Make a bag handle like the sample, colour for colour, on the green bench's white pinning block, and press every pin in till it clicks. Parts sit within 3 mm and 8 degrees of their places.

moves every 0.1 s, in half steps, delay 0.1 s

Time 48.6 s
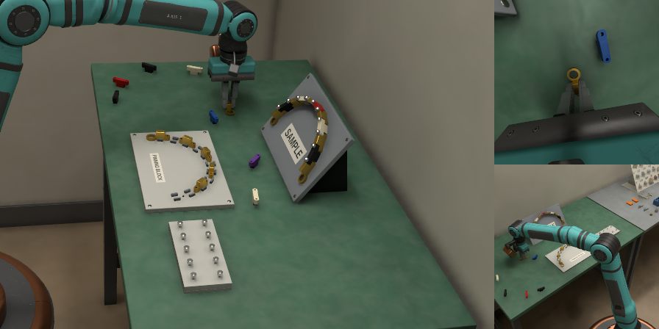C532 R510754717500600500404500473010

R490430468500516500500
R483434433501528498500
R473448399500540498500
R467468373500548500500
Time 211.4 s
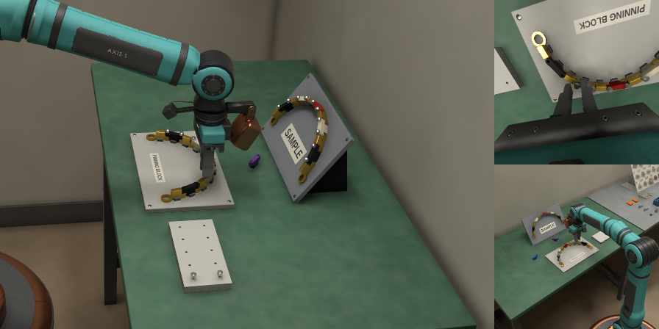C532 R499746624500600500479500598018

hold
R498496500500500500482
hold
hold
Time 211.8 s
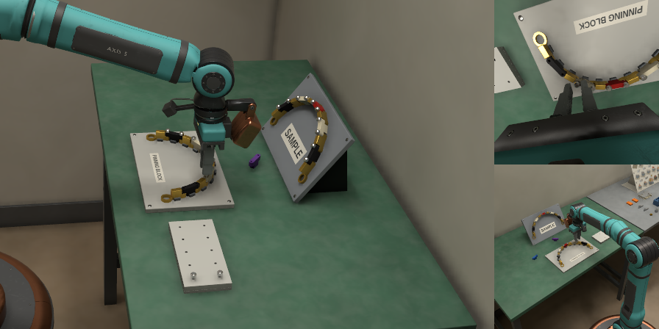C532 R499745624500600500479500598010

hold
R498500500
R498506500
R498514500
R498520500
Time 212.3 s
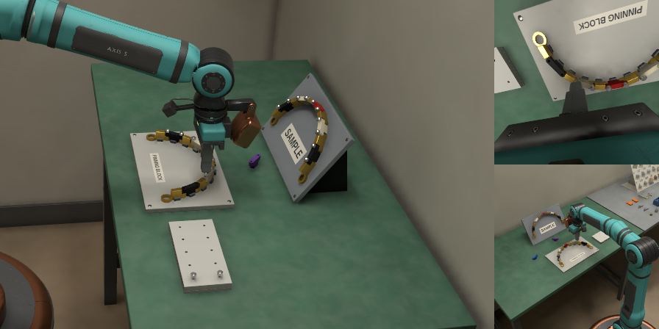C532 R499745624500600500479500598000

R498522500
R500522500
R500520500
R498514500
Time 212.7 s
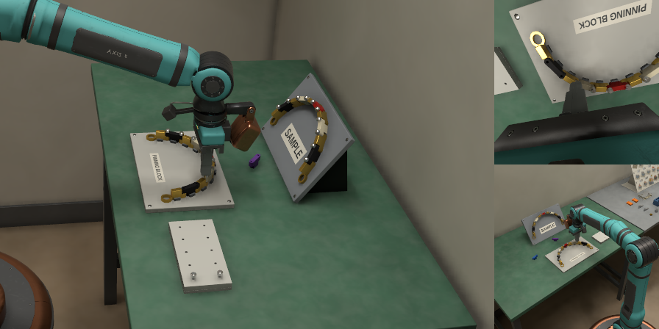C532 R499747624500600500479500598000

hold
R498506500
R498498500500500500517
R498496500
hold
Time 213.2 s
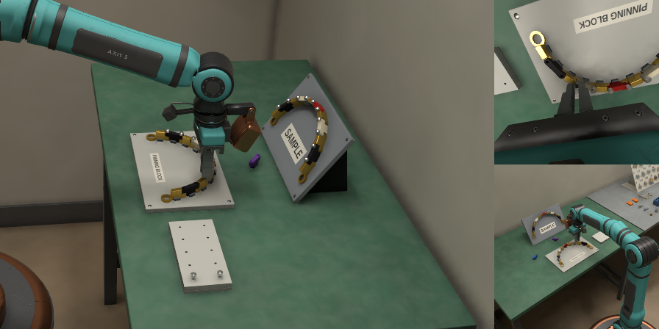C532 R499748624500600500479500598017

hold
hold
R498502500
R498508500
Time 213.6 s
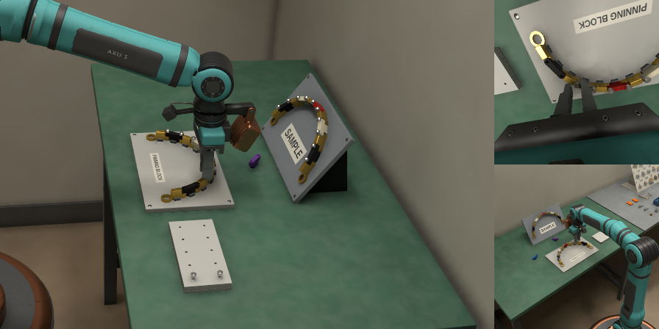C532 R499747624500600500479500598017

R498510500
hold
hold
hold
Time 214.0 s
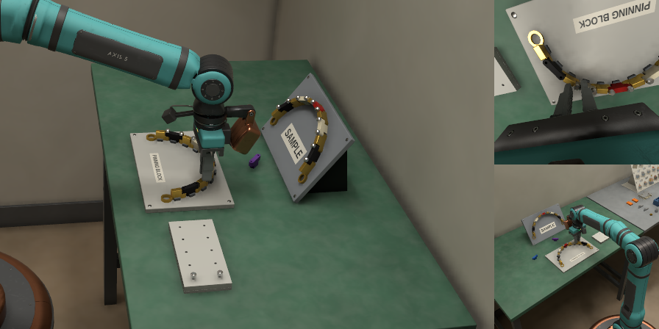C532 R499749624500600500479500598017

R498498500500500500483
hold
hold
hold
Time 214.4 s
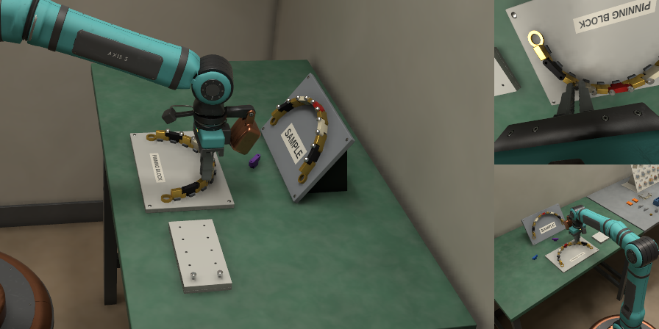C532 R499749624500600500479500598010

R498494500
R498488500
R498486500
R498490500
R498496500
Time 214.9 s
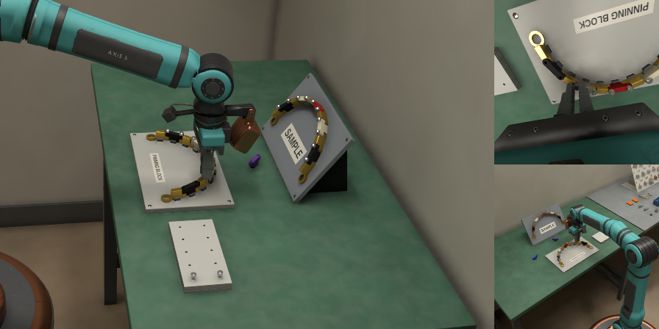C532 R499748624500600500479500598010

hold
hold
hold
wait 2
R498502500
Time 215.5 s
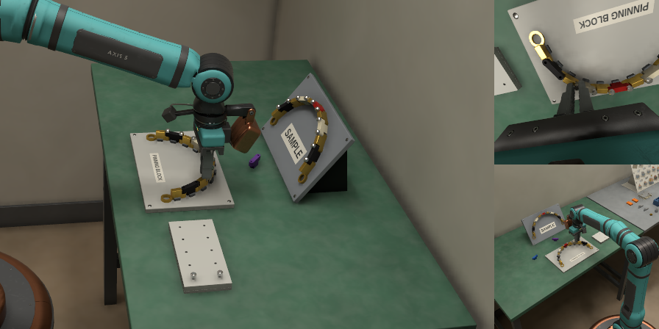C532 R499748624500600500479500598010

R498506500
R498506500
R498502500500500500513
hold
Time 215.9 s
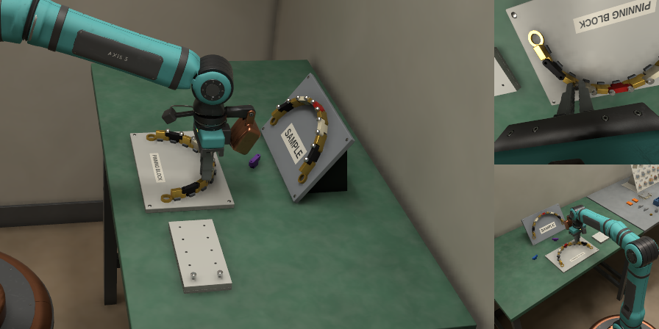C532 R499749624500600500479500598017

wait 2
R498496500
R498482498
R500466492
R503458466
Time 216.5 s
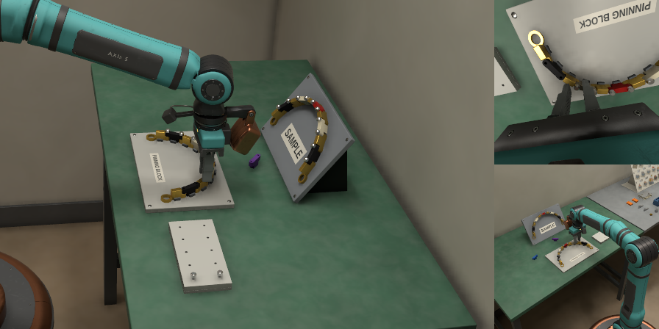C532 R499748624500600500479500598023

R507460438
R511470404
R512480382
R515488368
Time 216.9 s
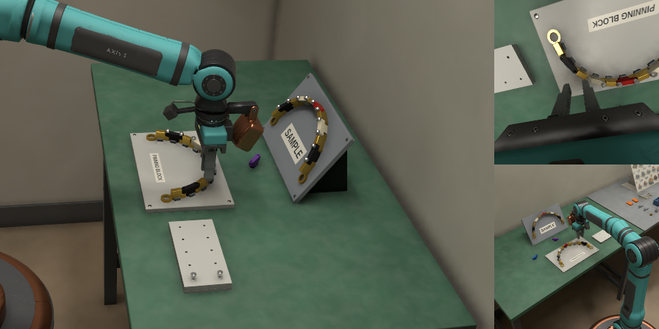C532 R500743616500600500479500598023

R516494362
R516498360
R517498358
R515498358
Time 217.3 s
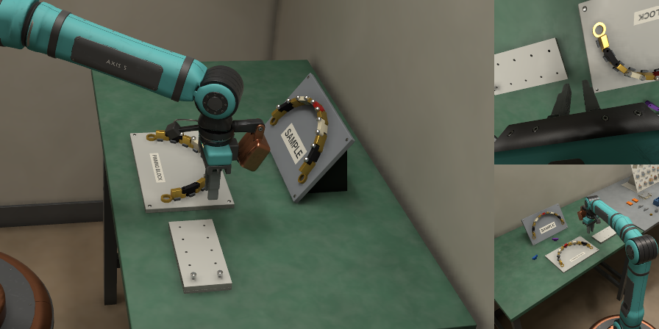C532 R504741591500600501479499598023

R515498358
R514500360
R516500360
R516506364
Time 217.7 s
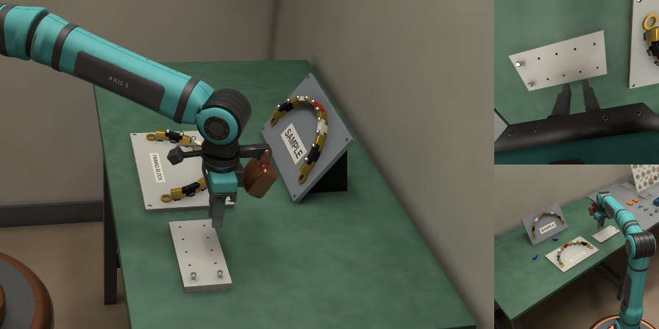C532 R506741568500600501479499598023

R515512374
R510524406
R505532442
R502530474
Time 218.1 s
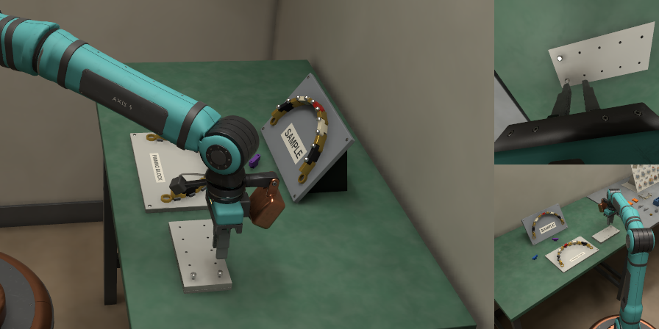C532 R509744548500600501479499598023

R498522491
hold
hold
hold
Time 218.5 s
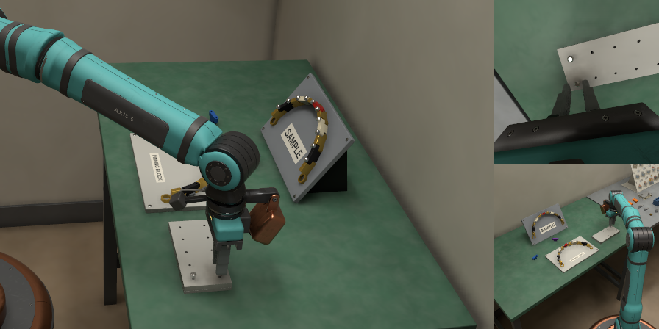C532 R509748546500600500479500598023

R500498502500498500500
hold
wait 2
R500504502
R500512502
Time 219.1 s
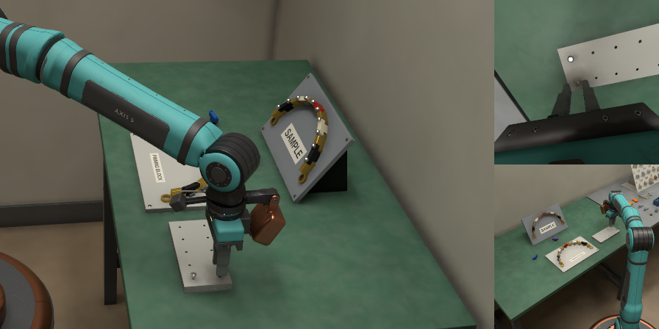C532 R509748546500600500478500598023

R500516502
R497514503
hold
R498502502
